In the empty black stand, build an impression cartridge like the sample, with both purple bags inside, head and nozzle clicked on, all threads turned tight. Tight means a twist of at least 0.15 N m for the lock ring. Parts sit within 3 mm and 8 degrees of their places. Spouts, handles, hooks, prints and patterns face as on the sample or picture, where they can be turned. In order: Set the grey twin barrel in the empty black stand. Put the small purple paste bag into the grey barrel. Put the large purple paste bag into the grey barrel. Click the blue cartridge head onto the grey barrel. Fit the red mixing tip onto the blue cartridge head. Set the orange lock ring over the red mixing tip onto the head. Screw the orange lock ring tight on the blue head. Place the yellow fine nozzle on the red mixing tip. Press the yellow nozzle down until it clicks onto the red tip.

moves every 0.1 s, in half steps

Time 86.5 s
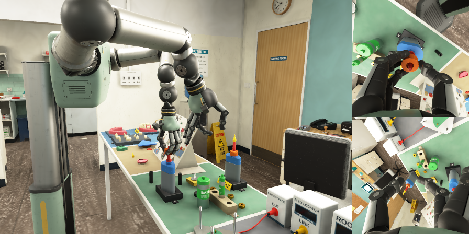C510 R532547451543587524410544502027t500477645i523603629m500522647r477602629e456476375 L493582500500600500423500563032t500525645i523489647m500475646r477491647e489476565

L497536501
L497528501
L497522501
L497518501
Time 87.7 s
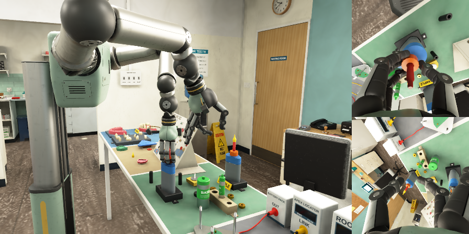C510 R532546451543587524410544502027t500477645i523603629m500522647r477602629e456476375 L493591500500600500524500597032t500525645i523490647m500475646r477492647e488471558

L499500504500608500500e501504503
L499500504500608500500e501506498
L499500502500610500500e501504498
L499500502501608498500e500506494
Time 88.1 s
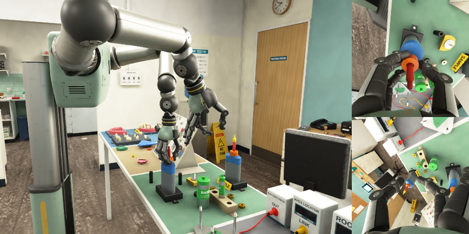C510 R532547451543587524410544502027t500477645i523603629m500522647r477602629e457476375 L493591500500600499587500550032t500525645i523490647m500475646r477492647e488471558

L499500502501608498500e500504494
L497500501500610500500e501506498
L499500502500610500500e499502496
L499500502501608498500e501504498
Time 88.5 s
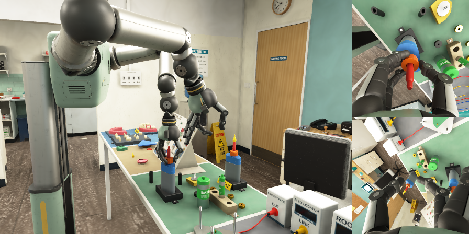C510 R532547451543587524410544502027t500477645i523603629m500522647r477602629e456476375 L493591500500600500596500472032t500525645i523490647m500475646r477492647e488471558

L499500502501610498500e501504498
L497502501500610500500e499500496
L497500501500610500500e499502496
L497500501501608498500e499500496
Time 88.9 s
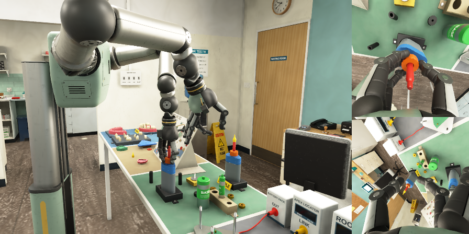C510 R532546451543587524410544502027t500477645i523603629m500522647r477602629e457476375 L493591500500600500545500411032t500525645i523490647m500475646r477492647e488471558

L497502501500608500500e501504498
L497500501500610500500e501506498
L497500501500610500500e501504498
L497500501500608500500e501506498
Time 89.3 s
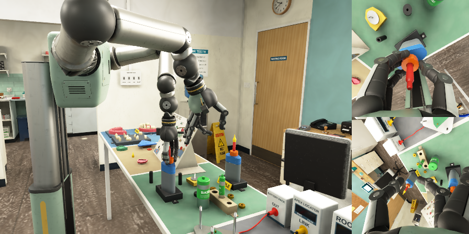C510 R532546451543587524410544502027t500477645i523603629m500522647r477602629e456476375 L493591500500600500467500406032t500525645i523490647m500475646r477492647e488471558

L497500501500610500500e499502496
L497500501500608500500e501504498
L497500501500602500500
L497500501500588500500
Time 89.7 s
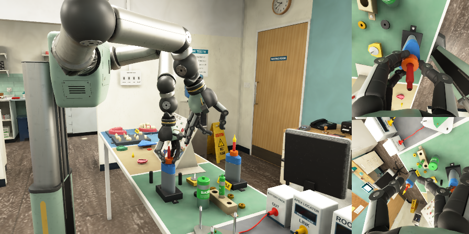C510 R532546451543587524410544502027t500477645i523603629m500522647r477602629e456476375 L493591500500600500409500458032t500525645i523490647m500475646r477492647e488471557

L497500501500564500500
L497500501500530500500
hold
hold
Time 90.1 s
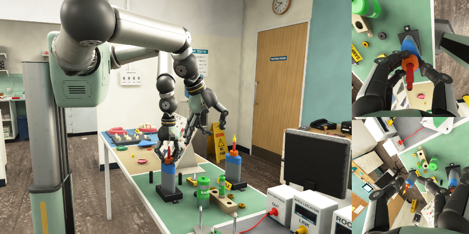C510 R532547451543587524410544502027t500477645i523603629m500522647r477602629e456476375 L493591500500600500401500486032t500525645i523490647m500475646r477492647e487468555

Lt500490497i500505498m500506499r500505498
Lt500497499i500502499m500502499r500502499
L497500501500498500500t500501500i500499500m500499500r500499500
L497500501500496500500
L497500501500494500500i500499500m500499500r500499500
